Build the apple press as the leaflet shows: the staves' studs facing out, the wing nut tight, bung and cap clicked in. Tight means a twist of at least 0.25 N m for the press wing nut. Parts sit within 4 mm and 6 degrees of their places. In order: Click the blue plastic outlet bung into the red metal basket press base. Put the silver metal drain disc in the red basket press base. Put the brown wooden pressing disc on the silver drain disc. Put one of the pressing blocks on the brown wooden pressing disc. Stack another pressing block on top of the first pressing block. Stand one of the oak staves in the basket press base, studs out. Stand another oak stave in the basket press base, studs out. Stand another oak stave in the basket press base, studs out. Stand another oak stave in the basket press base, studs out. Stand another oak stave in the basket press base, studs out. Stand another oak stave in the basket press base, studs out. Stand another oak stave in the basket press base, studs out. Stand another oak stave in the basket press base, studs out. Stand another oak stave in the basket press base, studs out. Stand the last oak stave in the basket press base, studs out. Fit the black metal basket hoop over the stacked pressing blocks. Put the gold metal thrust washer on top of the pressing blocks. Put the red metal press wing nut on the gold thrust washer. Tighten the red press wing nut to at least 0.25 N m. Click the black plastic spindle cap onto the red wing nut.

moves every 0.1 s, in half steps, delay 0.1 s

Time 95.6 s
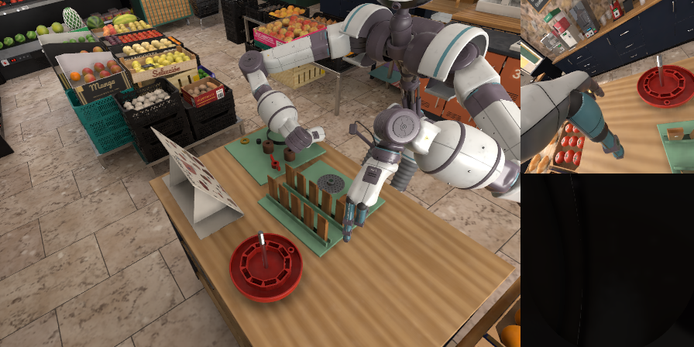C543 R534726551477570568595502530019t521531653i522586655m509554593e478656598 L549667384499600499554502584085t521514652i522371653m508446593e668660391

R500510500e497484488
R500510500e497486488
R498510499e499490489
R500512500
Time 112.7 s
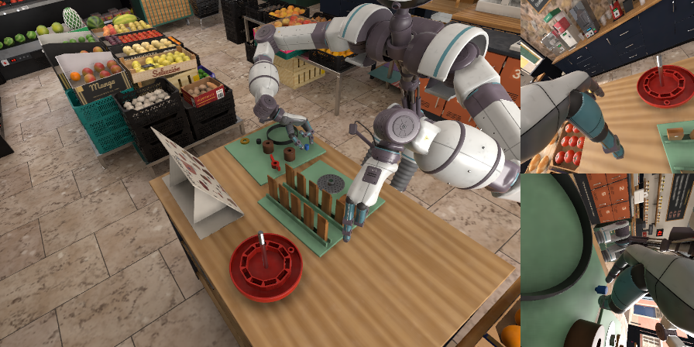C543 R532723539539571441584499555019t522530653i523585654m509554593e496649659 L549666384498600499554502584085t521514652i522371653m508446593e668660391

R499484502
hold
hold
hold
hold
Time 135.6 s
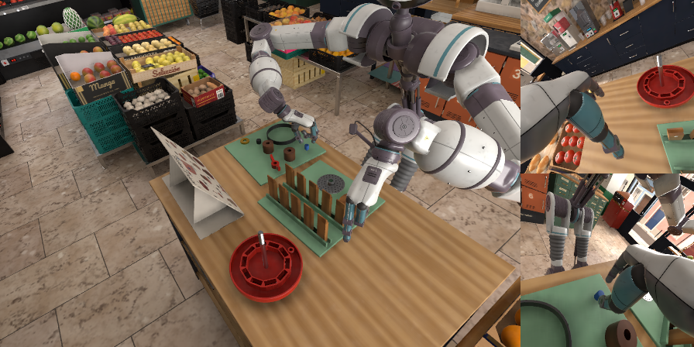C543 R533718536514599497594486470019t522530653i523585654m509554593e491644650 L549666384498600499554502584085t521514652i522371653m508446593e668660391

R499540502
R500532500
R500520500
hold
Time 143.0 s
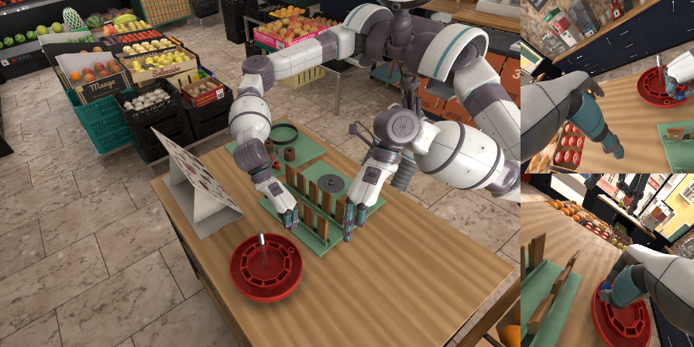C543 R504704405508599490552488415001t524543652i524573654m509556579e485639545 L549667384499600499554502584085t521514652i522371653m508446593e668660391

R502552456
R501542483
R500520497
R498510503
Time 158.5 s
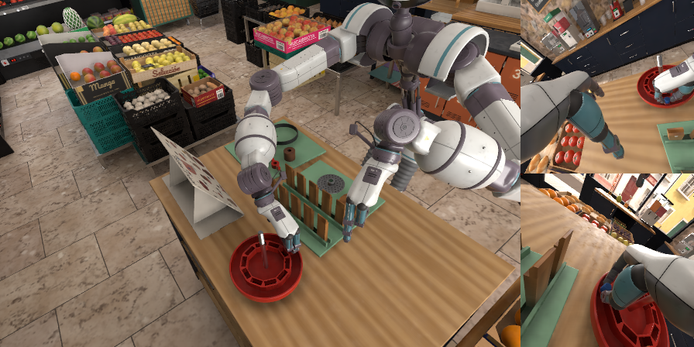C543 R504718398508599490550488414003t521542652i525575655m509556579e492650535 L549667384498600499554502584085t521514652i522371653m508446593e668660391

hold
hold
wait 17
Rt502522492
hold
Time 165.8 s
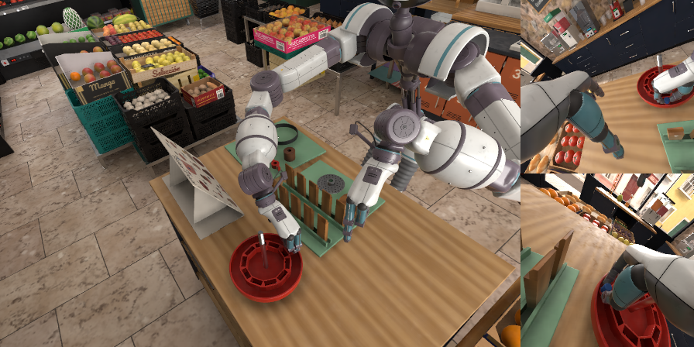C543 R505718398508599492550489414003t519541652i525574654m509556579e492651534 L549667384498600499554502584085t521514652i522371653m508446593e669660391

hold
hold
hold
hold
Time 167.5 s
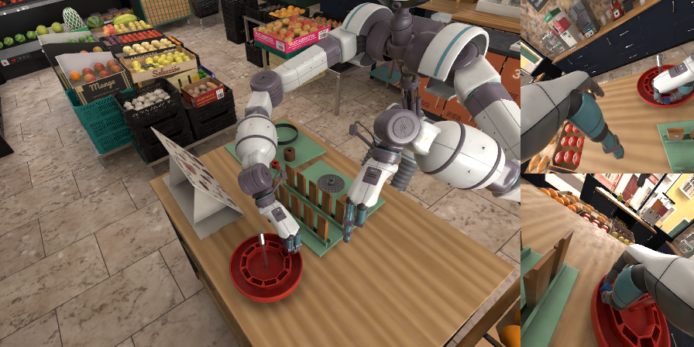C543 R505718398508599492550489414003t519541652i525574654m509556579e492650534 L549667384498600499554502584085t521514652i522371653m508446593e669660391

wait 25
Rt503522493
hold
hold
hold
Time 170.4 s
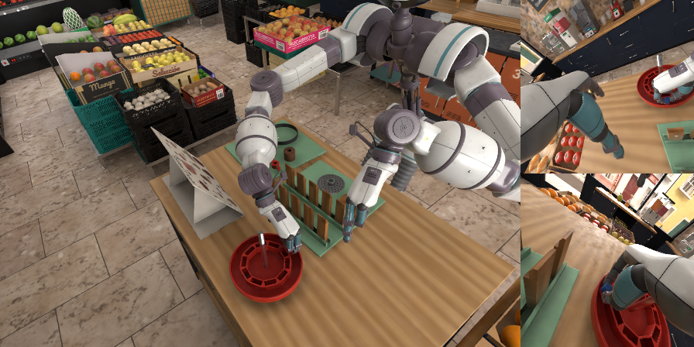C543 R505718398508599492550489414003t518541652i526574654m509556579e492651534 L549667384498600499554502584085t521514652i522371653m508446593e669660391

hold
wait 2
R500498500
R500494500
R500492500
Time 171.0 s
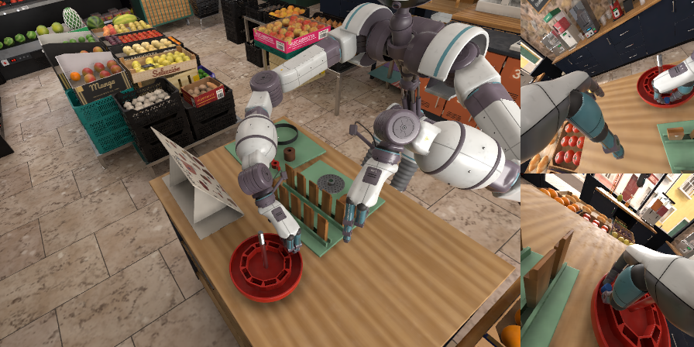C543 R505718398508599492550489414003t518541652i526574654m509556579e492650534 L549667384498600499554502584085t521514652i522371653m508446593e669660391

R502490501502500501500
R502490501
R502492501502500501500
hold
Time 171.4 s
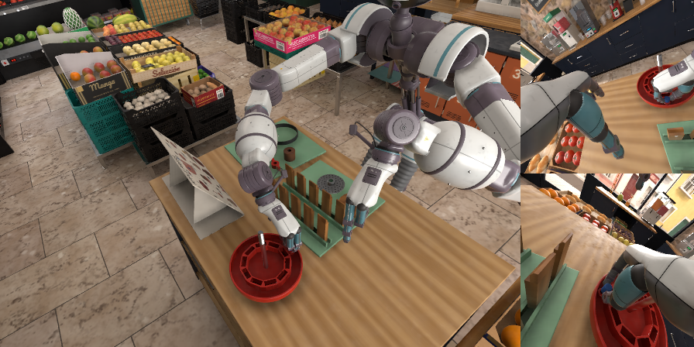C543 R505716398507599492550490414003t517541652i526574654m509556579e492649534 L549667384498600499554502584085t521514652i522371653m508446593e669660391

R500504503
R499510502
R500512500
R501510498t506522492
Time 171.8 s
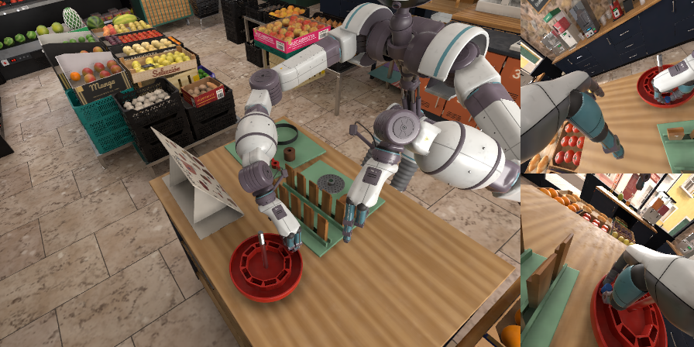C543 R505717398507599493550490414003t517541652i526574654m509556579e492649535 L549667384498600499554502584085t521514652i522371653m508446593e669660391

R500510500
R500510500
R500510500
R500510500
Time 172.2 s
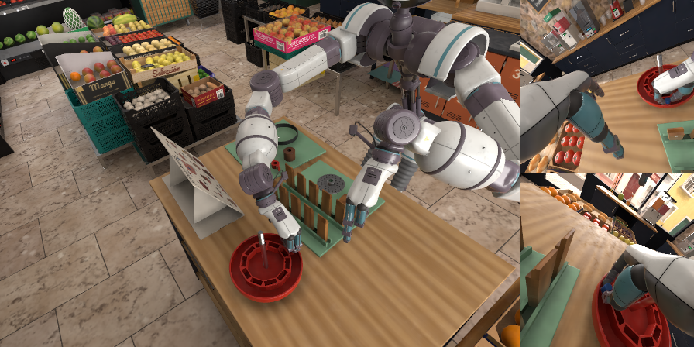C543 R505719398507599492550490414003t517542652i525574654m509556579e492651534 L549667384498600499554502584085t521514652i522371653m508446593e669660391

R500514500e501500498
R499518502
R499522502
R499526502
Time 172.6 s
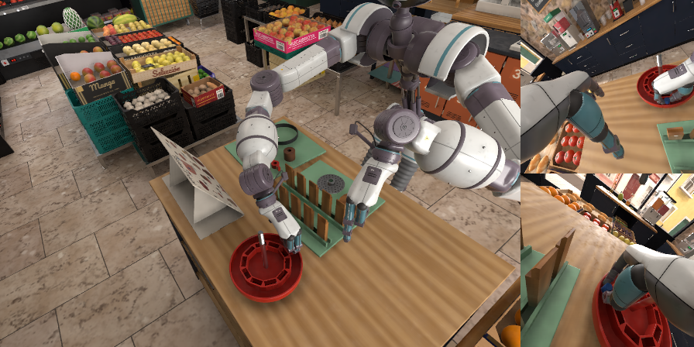C543 R505719398507599492550490414003t517542651i525574654m509556579e492650534 L549667384498600499554502584085t521514652i522371653m508446593e669660391

R499530502
R498530499
hold
hold
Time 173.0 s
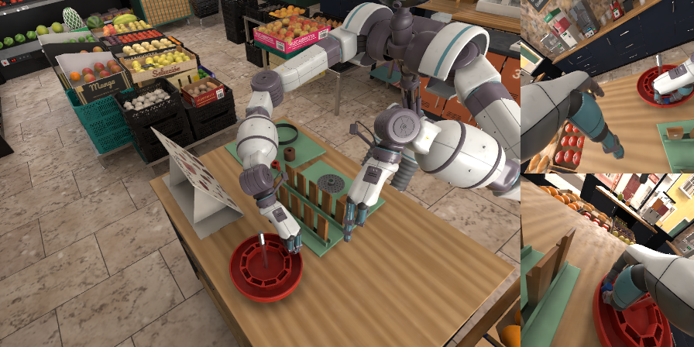C543 R505720398507599492550489414002t517542651i525575654m509556579e493651534 L549667384498600499554502584085t521514652i522371653m508446593e669660391

R499530502
hold
hold
hold
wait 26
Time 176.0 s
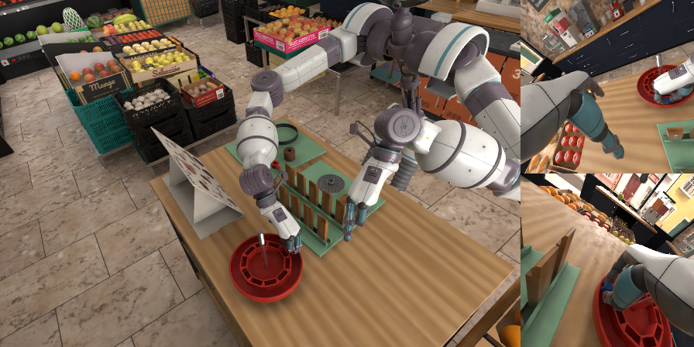C543 R505720398507599492550489414002t517543651i525575654m509556579e492651534 L549667384498600499554502584085t521514652i522371653m508446593e669660391

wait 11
R500514500t506519494i502479492 L498504499t500499500i499505501
R500502500500500500500t503508498i501490497 L500506500t500496501i499511502
R500500500t501500500i501500500 Lt500493501i500514502
R500496500t500500499i501501500 L500502503t500491501i500513501
R500482500t500500499 L493504515t500489500i500512500
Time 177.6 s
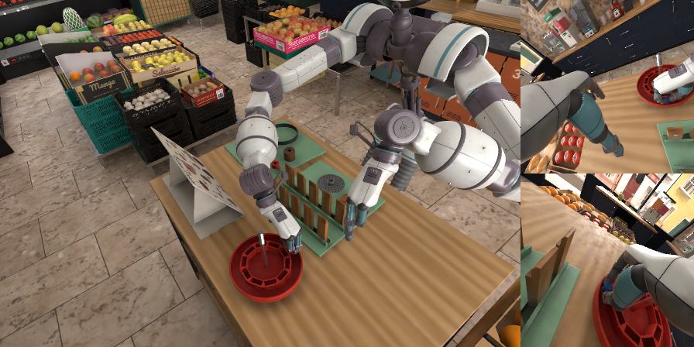C543 R505719398507599492550490414004t517541651i525575655m509556579e492651535 L549667384498600499554502584077t522510653i521381654m508446593e669660391

R500462503t500500499i499500500e493472505 L486512530502504501500t500489500i500511500
R497428508500506500500t500499500i499501500e483448515 L479522552503514505500t500489500i500511500
R491404518502514501500t501496501i499505500m500499502e474428533 L479526572505524507500t500489500i500511500
R477398543502530501500t503494502i499506500m500499507e460410563 L486530586508532509500t500489500i500511500
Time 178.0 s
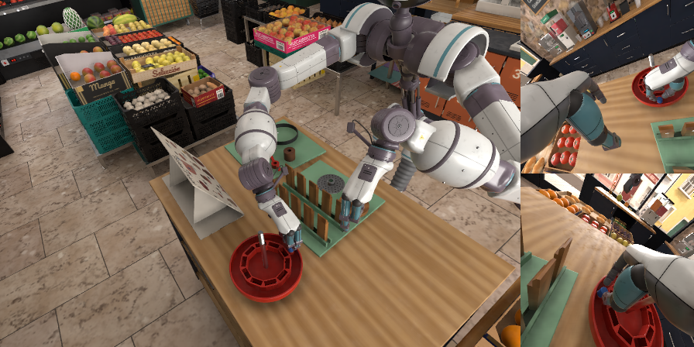C543 R505711399506599492549490413005t516540651i525577655m509556579e490645536 L546669390497600500558502582056t522497653i521395655m508446593e668662391

R462404564503546500500t504495502i499505500e456390588 L492526588511538511500t500489500i501511500
R448416582503554500500t503496501i498503500m500500507e460382599 L498528587514540511500t500489500i500505500
R442426587504556501500t502498501m500500507e474382591 L502530588515540510500t499489500i500505500
R435434586506558499500m500500506e485392587 L509532586515540510500t500501500i500501500
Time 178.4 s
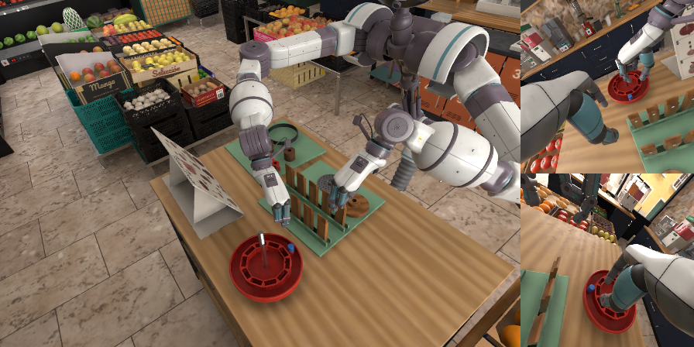C543 R497691410502600492522492403014t520534653i524583655m509555586e482623552 L544675408491599508576502565037t522484653i522407655m508446593e672665393

R433434582504558498500m500499504e494400582 L511532583517540508500t500495500i501511499m500500498
R430438582504558498500t501499500m500500502e500414574 L514536582518540506500t500501500i500501500m501500500
R428434581506558499500e505422568 L514534582519542508500t500495500m500500501
R424434580507560498500m500500501e507434562 L517536582518542506500i500499500m500500501
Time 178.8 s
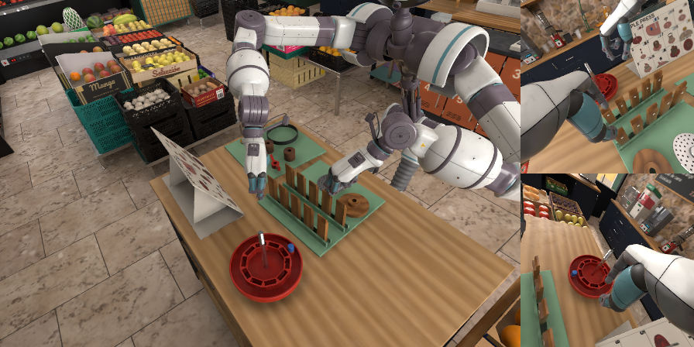C543 R483677428499600494480494402015t521533653i523583655m509554592e480602570 L545681427490597520591501541028t521478653i523414654m508446592e680667395

R424440580507560498500e509444553 L518542580518540504500t501487498i501512498m500500498
R421438578506558499500e511448547 L515542578519540502500t500499500i500499500m500499500
R420438579506558499500e513450541 L513544577520540500500t500499500m500500501
R418448581507560498500e513460536 L512552578521540499500t499504501i499492501
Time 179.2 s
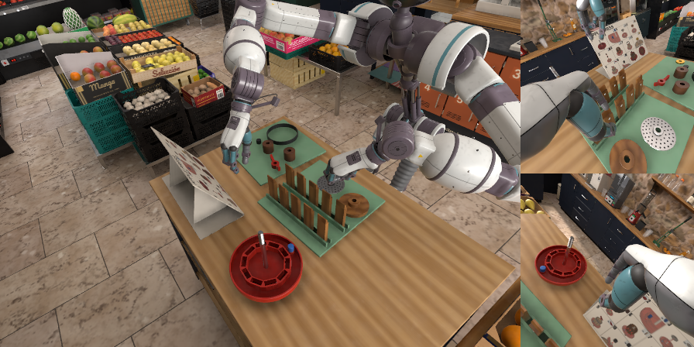C543 R467663444498600497442496419016t521532653i523583655m509554593e481590582 L549688444494594534599501513019t522471652i523418654m509446591e684670397

R418446578507558498500e514462531 L509552576518540499500
R423456575507546498500e511472529 L506556573518540496500
R432468566504532498500e505486532 L503558574517538495500
R452486548503518500500e502496527 L499562573514530496500
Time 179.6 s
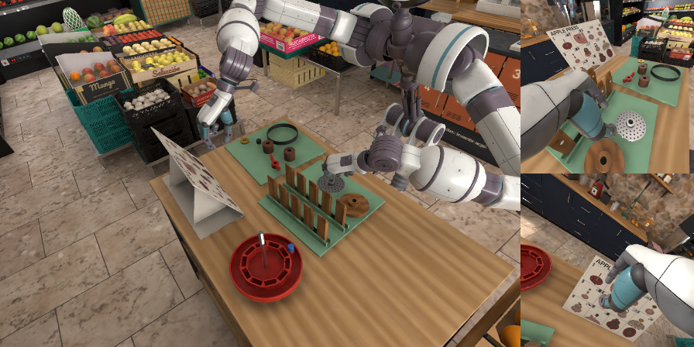C543 R450652461499600500415499447016t521532653i523583655m509554593e483583591 L551699460507589545599501484026t521475653i522410655m509446593e679680400

R468494531e502496517 L494564569510520497500
R487500513e499502507 L491566559504510498500
Re500500503 L490564551
R501498498 L494550531
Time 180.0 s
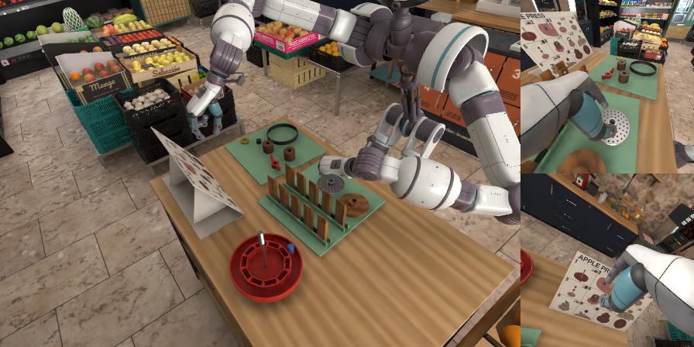C543 R443651468500600501411500454016t521532653i523583655m509554593e484583595 L551712475516585550595500469026t521475653i522410655m509446593e672691405

L499538512
L500518500
hold
hold
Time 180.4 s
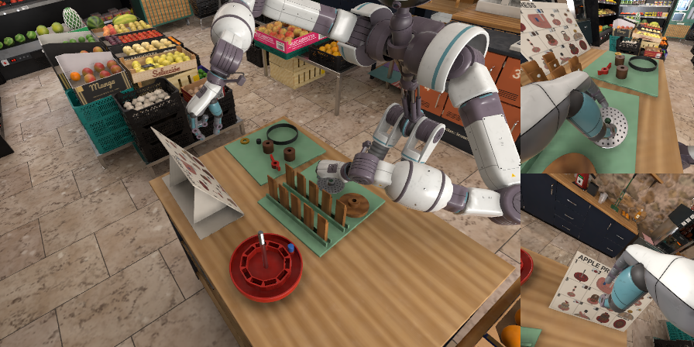C543 R443650468500600501411500454016t521532653i523583655m509554593e484582595 L550720479516585550595500469026t521475653i522410655m509446593e671695408

hold
L498516499
L497530500
L499538502502500501500
L499530502
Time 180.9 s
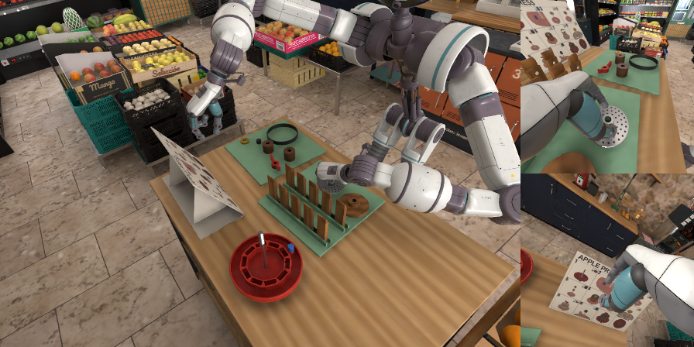C543 R443650468500600501411500454016t521532653i523583655m509554593e484582595 L550723479516585549595500469026t521475653i522410655m509446593e672696409

L500518500
hold
hold
hold
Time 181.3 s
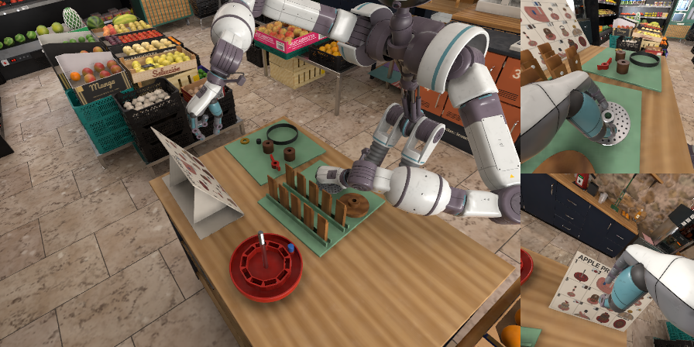C543 R443650468500600501411500454016t521532653i523583655m509554593e484582595 L549727479516585550595501469026t521475653i522410655m509446593e673698410

Lt500495500i500503500
Lt500494500i500505500
Lt500494500
Lt500495500i501505500
Lt500499500i501505500
Lt499501500
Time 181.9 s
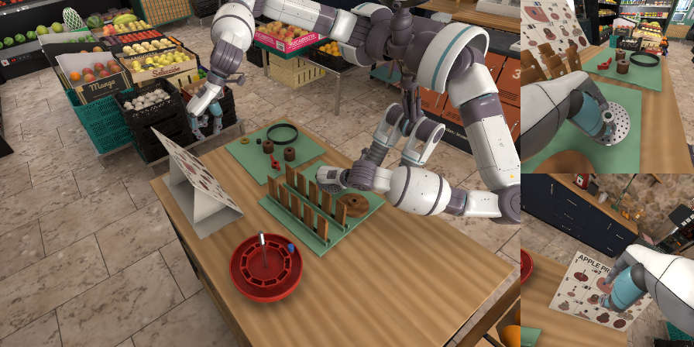C543 R443650468500600501411500454016t521532653i523583655m509554593e484582595 L549727479516585550595501469019t522469654i523415655m509446593e673698410

Li500504500
Li500504500
Li500504500
Lt500498500i500501500
Lt500492499i500505499m500500498
Lt501487497i502510497m500501496
Lt501484496i502513496
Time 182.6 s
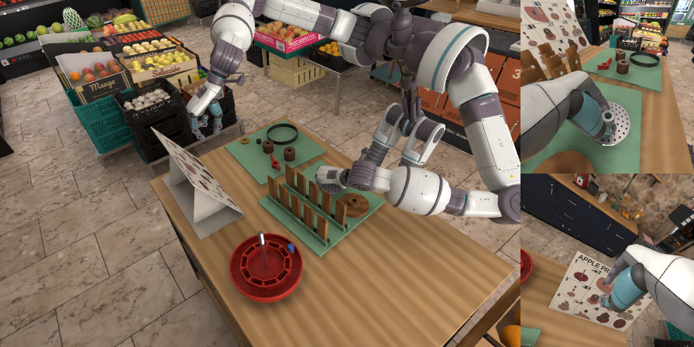C543 R443650468500600501411500454016t521532653i523583655m509554593e484582595 L549727479516585550595501469016t522469654i523420655m509446593e673698410

Lt501488497i502511497m500500496
Lt500492498i501508498m500500496
Lt500493499i501506499m500500496
L498498499m500500496
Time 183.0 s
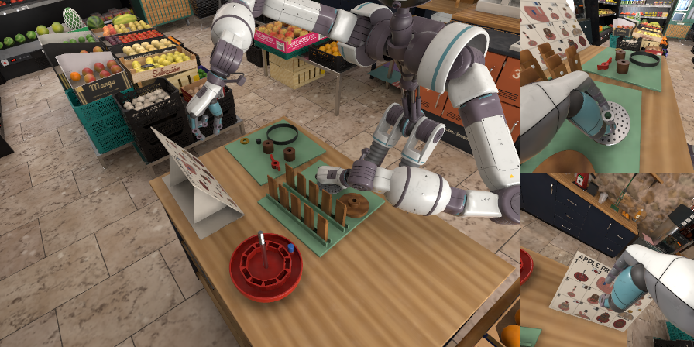C543 R443650468500600501411500454016t521532653i523583655m509554593e484582595 L549727479516585550595501469014t522468653i524421655m509446588e673698410

L498496499m500500496
L500486500m500500496
L500470500i501508498m500500497
L498444496500496500500t502491498i501509497m500499497
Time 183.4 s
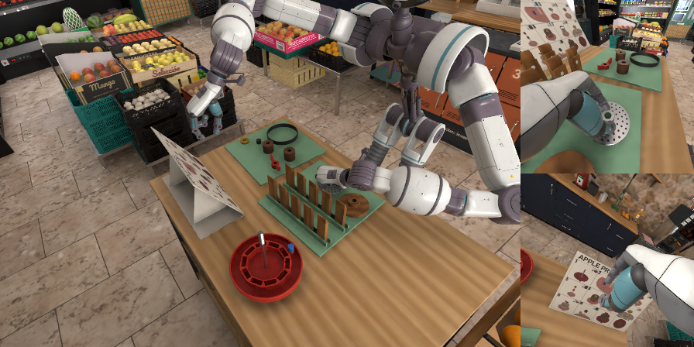C543 R443650468500600501411500454016t521532653i523583655m509554593e484582595 L549726479516585550595501469014t521468653i524420655m509446583e673697410

L496412489500488500500t502489498i501511497
L491390475500480500500t502488497i501512497m500499498
L485384460500472500500t502486497i502513497m500499499
L476390443500466500500t501485496i502514496m500499499
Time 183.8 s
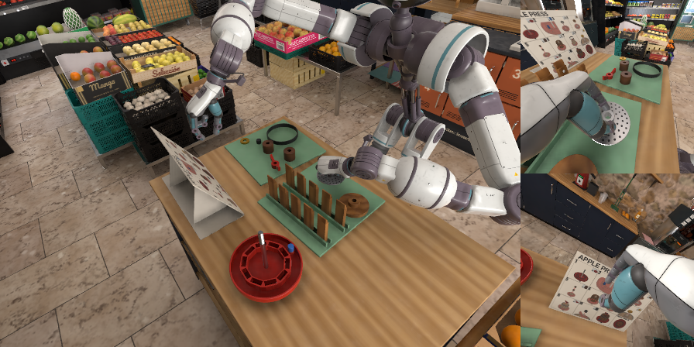C543 R443650468500600501411500454016t521532653i523583655m509554593e484582595 L548710476511585551597501477014t522468653i523421655m509445580e672692406

L467400428500462500500
L462410419500462500500
L457420413500464500500
L451428408500464500500
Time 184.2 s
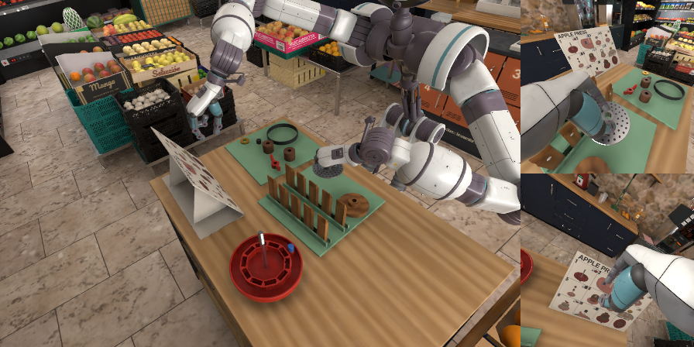C543 R443650468500600501411500454016t521532653i523583655m509554593e484582595 L542689463498585552600501502014t521467653i523421655m509444579e671683400

L447436405500462500500
L443440404500462500500
L442446403499462502500
L437454402499464502500
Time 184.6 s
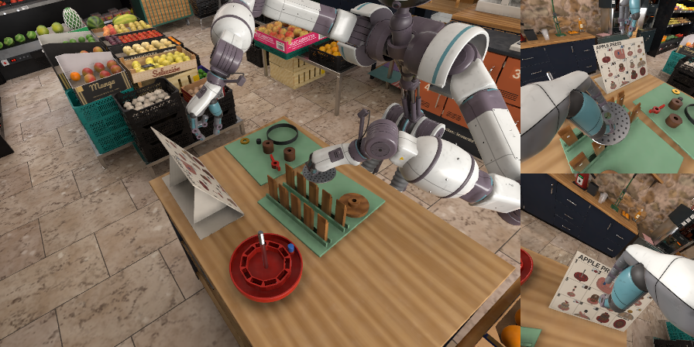C543 R443650468499600501411500454016t521532653i523583655m509554593e484582595 L531675443485585550596500528014t521467653i523421655m509444579e666678397

L434460402499462502500
L429468403497462500500
L426474403497462500500
L423482404498462499500e436490498
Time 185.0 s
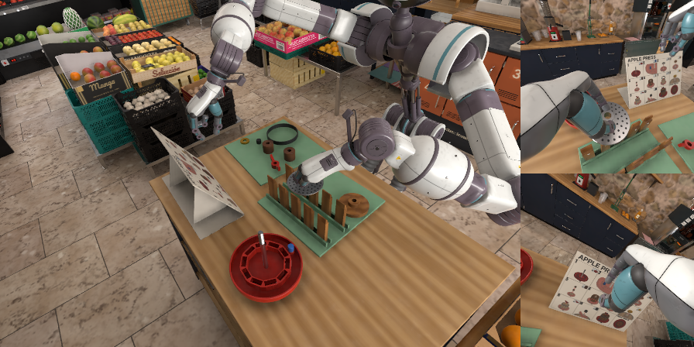C543 R443650468499600501411500454016t521532653i523583655m509554593e484582595 L517666422472585545585501552014t521467653i523421655m509444579e656675395

L420490404497462500500e433490501
L417500404497468500500e429494506
L414510409499476502500e427498509
L416520416497486500500
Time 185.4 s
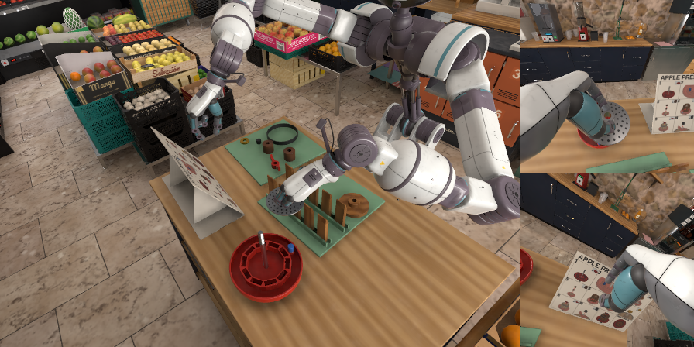C543 R443650468499600501411500454016t521532653i523583655m509554593e484582595 L500664401462585537570500572014t521467653i523421655m509444579e641673395

L425530428
L444532448t503486497
L471532475
L492524494
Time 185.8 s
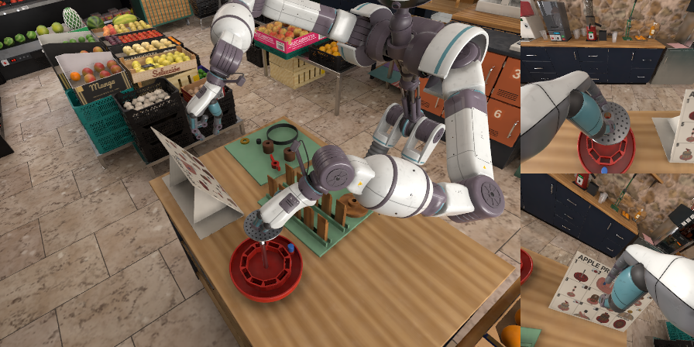C543 R442651468500600501411500454016t521532653i523583655m509554593e484582595 L485669386461585535565500576014t521467653i523421655m509444579e628673397

R503498502 L500512500
L502502501499498502500
hold
hold
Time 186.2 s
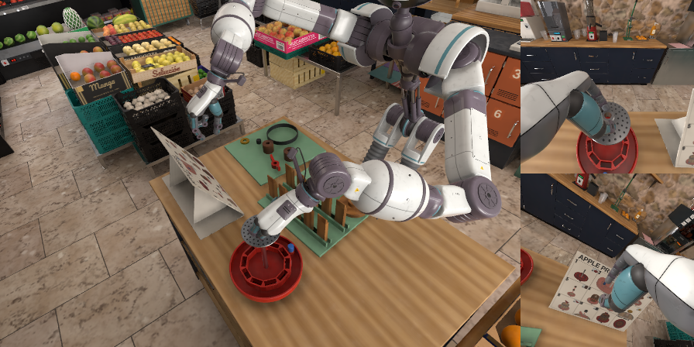C543 R443650468499600501411500454016t521532653i523583655m509554593e484582595 L484672385460585534565501576014t522467653i523421655m509444579e628674398

L497502500499500502500
R500500500 L497504500498500503500
L497508500496500502500
L497508500
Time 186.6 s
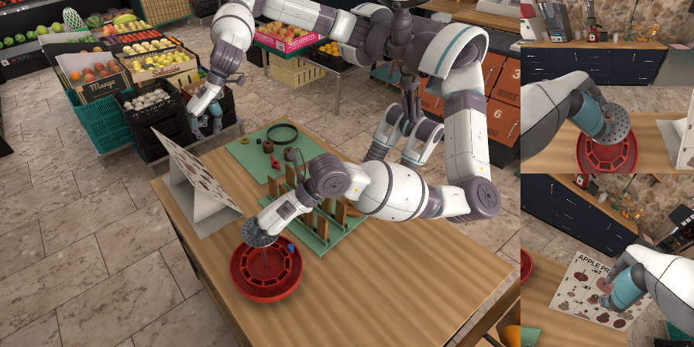C543 R443651468500600501411500454016t521532653i523583655m509554593e484582595 L484672385459585533565502576014t522467653i523421655m509444579e628675398

L497510500499500502500
L500510500
L501510498
L501510498
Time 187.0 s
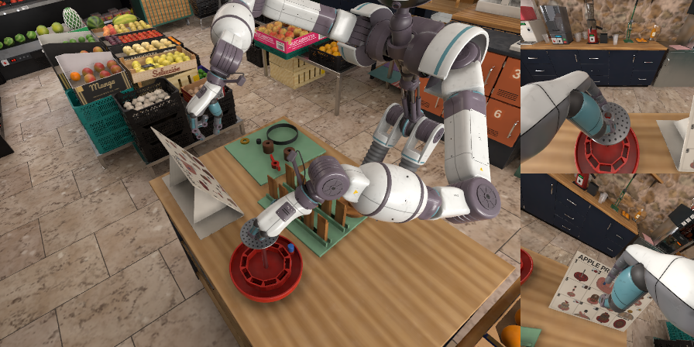C543 R443651468500600501411500454016t521532653i523583655m509554593e484582595 L483674385458585531565504576014t523468653i523422655m509444579e629676399

L500510500t500485497
hold
hold
hold
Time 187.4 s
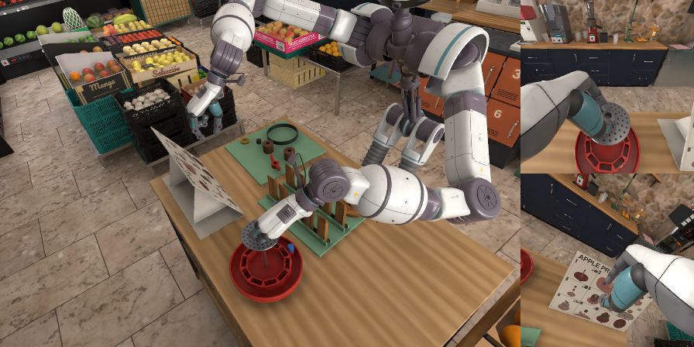C543 R443651468500600501411500454016t521532653i523583655m509554593e484582595 L483676385458585532565504576015t523468653i523422655m509444579e629677399

L498512499
L498532499
L498558499
L500574497e517524508
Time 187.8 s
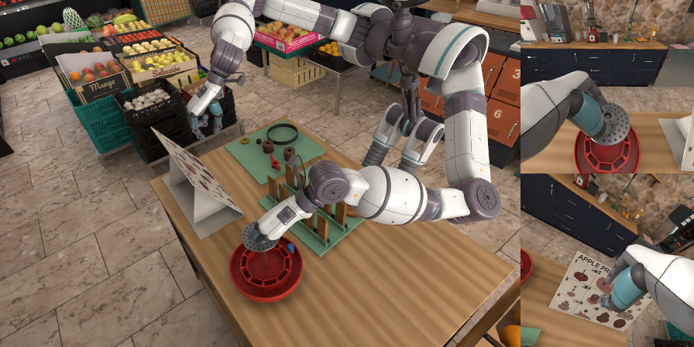C543 R443650468500600501411500454016t521532653i523583655m509554593e484582595 L483679385458585531565504576015t522468654i523422655m509444579e630678400

L500580497
L500580497
L498582499
L498582499
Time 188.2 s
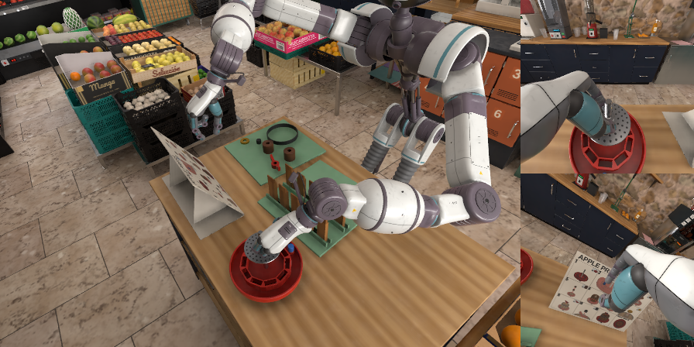C543 R443650468500600501411500454016t521532653i523583655m509554593e484582595 L483694385458585532565504576015t522469654i523423654m509444579e633684402

L498580499
L498578499
L500568497e507520511
L500554497
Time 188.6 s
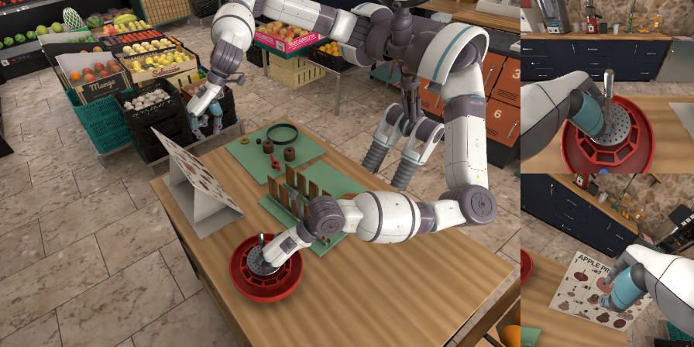C543 R443650468500600501411500454016t521532653i523583655m509554593e484582595 L483711385458585532565503576015t522469654i523423654m509444579e635691405

L500536497
L498524499
hold
hold
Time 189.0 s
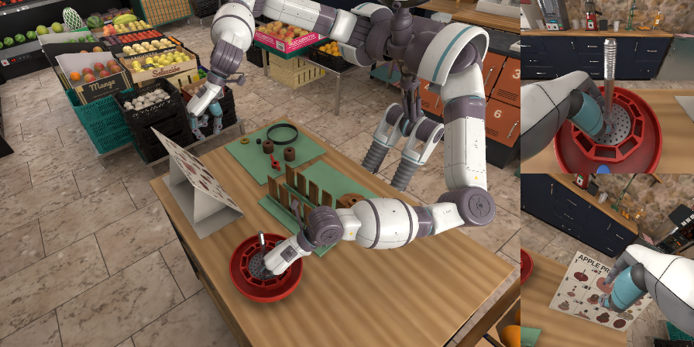C543 R443650468500600501411500454016t521532653i523583655m509554593e484582595 L483720385458585532565503576015t523469654i524423654m509444579e636693407

hold
Lt500492498i501506498
Lt500499500i500500501
L498496499t500501500i500499500
L500492500
L500480500t501500500i500499500
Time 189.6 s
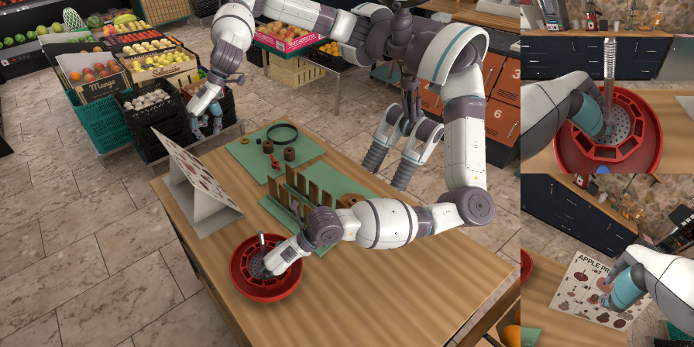C543 R443650468500600501411500454016t521532653i523583655m509554593e484582595 L483720385458585532565504576018t522471654i523422655m509444579e636693407

L501460498t501500500i500498500
L500426500t500504500i499495500m500500501
L500396503t499506500i498490500m500499504
L500376503t499508499i498487500m500502509e483450474
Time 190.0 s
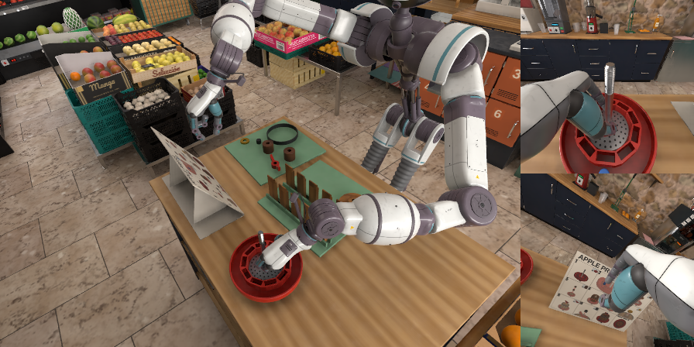C543 R443651468500600501411500454016t521532653i523583655m509554593e484582595 L483709385458585531565504576021t523473654i523419655m509444579e635691405

L500372503t499508499i498487500m500502509e481444472
L500370503501502498500t499505500i499492500m500501509
L503372505501504498500t500502500
L514386518500510500500m500500504
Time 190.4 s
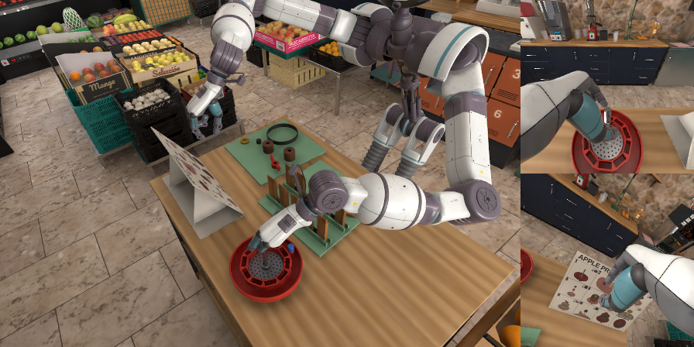C543 R443650468500600501411500454016t521532653i523583655m509554593e484582595 L483682385458585532565504576035t521481653i521405655m509446590e632681400

L528406535500516500500
L555444553501522498500e536478483
L579478568501526498500e566492484
L597510571501528498500
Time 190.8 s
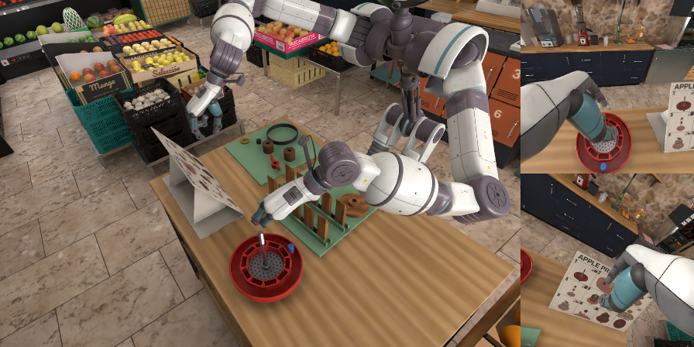C543 R442651468500600501411500454016t521532653i523583655m509554593e484582595 L491666394462585536573504568035t522481653i521404655m509446593e633673397

L604524569501528498500
L605532567504528498500
L603534566504530498500
L604536565502530497500
